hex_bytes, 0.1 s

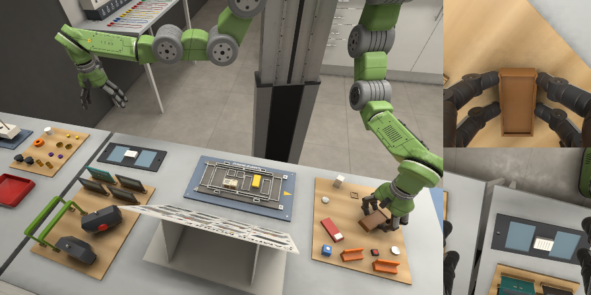R -496 574 775, 0 100 0, 100 0 0, 126, tips 18 -74 147, 18 74 147, -18 74 147, -18 -74 147. L 444 743 348, 0 100 0, 43 0 -90, 33, tips 18 25 146, 18 -24 146, -18 -24 146, -18 26 146. Base. Camera 776, -5 74 67, 100 6 0

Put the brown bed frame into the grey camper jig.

8008008008008008000008008008008008008008008008008008008007FE7FA7AF800800800DB0800800800800800800800800800800800800800800800
